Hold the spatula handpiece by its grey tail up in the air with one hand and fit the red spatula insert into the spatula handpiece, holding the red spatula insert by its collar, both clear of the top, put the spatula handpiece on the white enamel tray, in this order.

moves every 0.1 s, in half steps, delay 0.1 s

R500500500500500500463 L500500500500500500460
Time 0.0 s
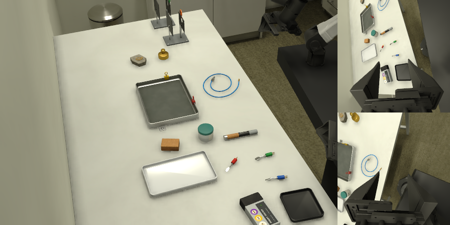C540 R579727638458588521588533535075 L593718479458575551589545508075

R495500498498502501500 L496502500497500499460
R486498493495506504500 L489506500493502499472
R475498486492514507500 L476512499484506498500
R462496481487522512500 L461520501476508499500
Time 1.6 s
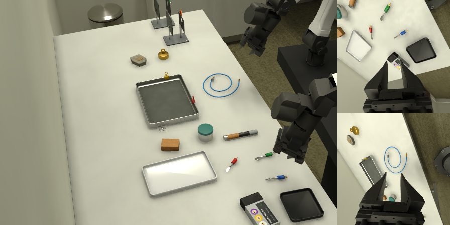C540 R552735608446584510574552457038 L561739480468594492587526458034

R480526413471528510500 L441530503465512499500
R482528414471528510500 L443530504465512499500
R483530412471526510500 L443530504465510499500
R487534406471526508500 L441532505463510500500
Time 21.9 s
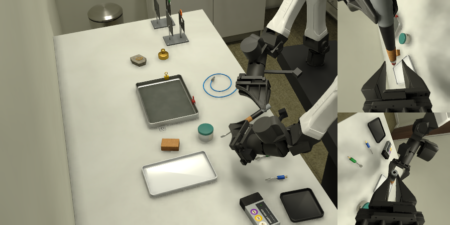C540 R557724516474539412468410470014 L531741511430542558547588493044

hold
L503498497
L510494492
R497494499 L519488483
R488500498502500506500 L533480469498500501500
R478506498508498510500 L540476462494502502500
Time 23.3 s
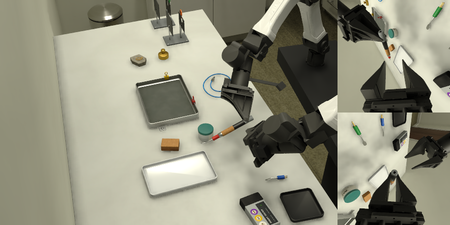C540 R541734512470557424499420440014 L543736495436557552537582456044

R446530483528490527500 L510496468464516506500
R446532483528490527500 L510494468464516506500
R447532481528488527500 L512494467464516508500
R449530482528488527500 L512494467464516508500
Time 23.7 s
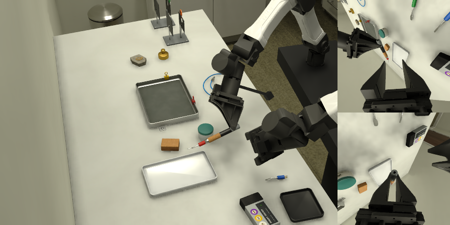C540 R531741510463565434516435426014 L546736489439566544528569434044

R447530481528490527500 L511494469464518506500
R446530483528490527500 L508492473464518506500
R445528486528490527500 L509492468464518508500
R447526487528490525500 L513492469464518508500
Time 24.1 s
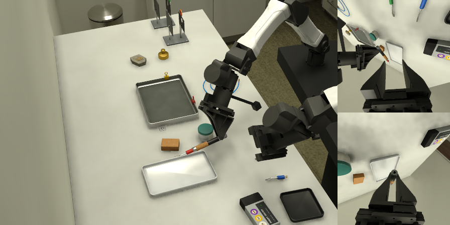C540 R521747507456570444532455417014 L548735484441573534516552416044

R448528485530490526500 L513494469464518508500
R450532484530490526500 L511496469464518508500
R452532487528490525500 L512498471466516506500
R454530489525490524500 L515500472467514505500
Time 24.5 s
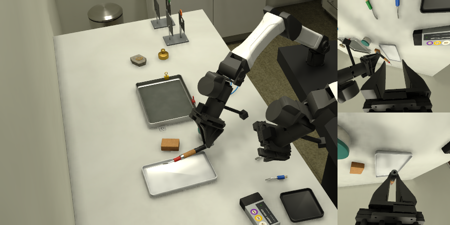C540 R510753504446572455544479413014 L551735477441578523503531405044

R464524491521492519500 L513500479474512504500
R475514493514494514500 L511500485482510503500
R488506496
hold
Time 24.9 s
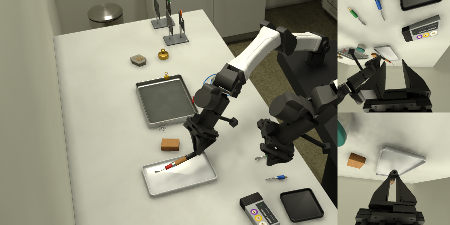C540 R504757503440570461550495413014 L552735474440579515495516401044

R500500496
hold
R499504498
R500514500
R502528499502502499500
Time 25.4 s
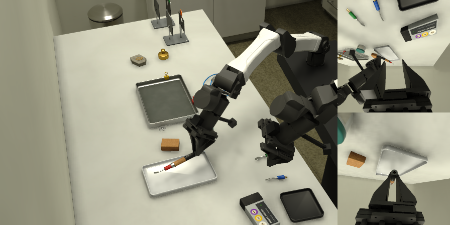C540 R504758503440570461550495414014 L552735474440579516495516401044

R506544500
R502550504
R498542501
R500526494
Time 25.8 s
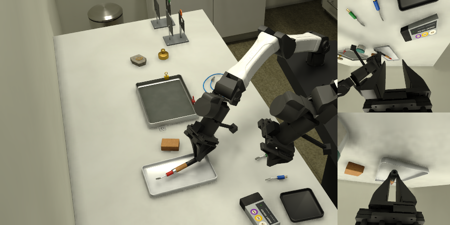C540 R505767504441572463550495413014 L552735474440579516495516401044

R494514496499502503500
R496510500
R496508500
R499508498500500500524
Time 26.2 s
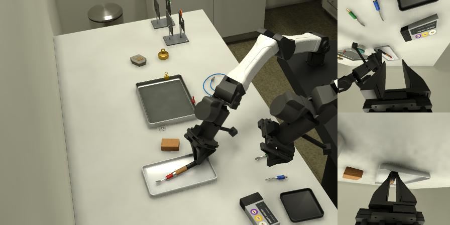C540 R504768504440571462549495413014 L552735474440579516495516401044

R503508497500500500500
R503508497
hold
hold
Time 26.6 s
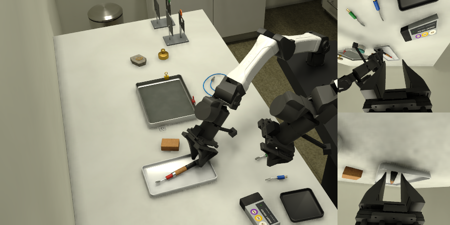C540 R504768503440571462549495413038 L552735474440579516495516401044

hold
R503494503
R506478504500502500500
R510460509
R513442512
R521422515
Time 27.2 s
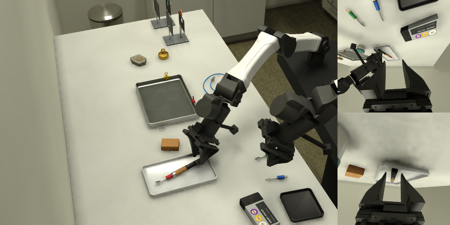C540 R506763505441571463549495413038 L552735474441579516495516401044

R528412521
R534410525
R536420524
R529440518
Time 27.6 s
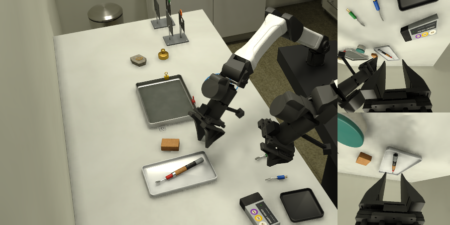C540 R512747509440570462549495413038 L552735474441579516495516401044

R520460511
R511480506
R508490503
hold
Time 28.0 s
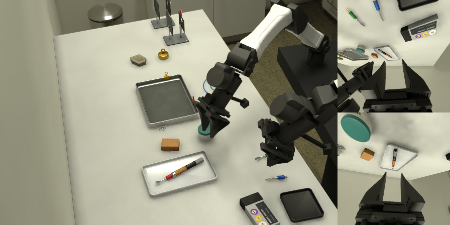C540 R514743511440571462549495413038 L552735474441579516495516401044

hold
hold
hold
hold
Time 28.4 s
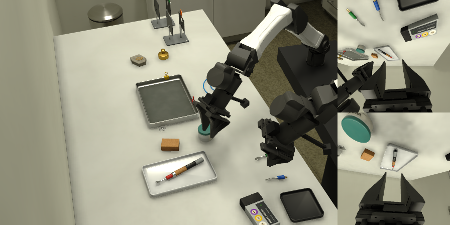C540 R514743511440571462549495413038 L552735474441579516495516401044

hold
hold
hold
hold
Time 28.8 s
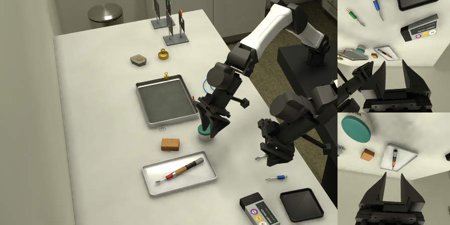C540 R514743511440571462549495413038 L552735474441579516495516401044

done
